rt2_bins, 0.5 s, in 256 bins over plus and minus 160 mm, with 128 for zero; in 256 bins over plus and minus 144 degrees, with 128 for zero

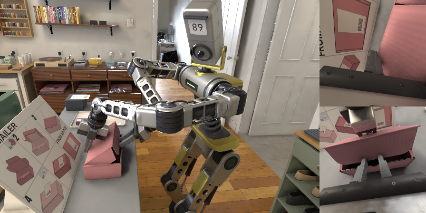R 454 78 96, 81 -16 -57, -19 -98 0, 28. L 599 50 69, 36 -7 -93, -91 18 -37, 0. Base. Camera 569 800 574, -33 -86 -40, -94 34 4

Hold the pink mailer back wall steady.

0 133 127 123 128 128 128 189 128 128 129 127 122 128 255 128 128 128
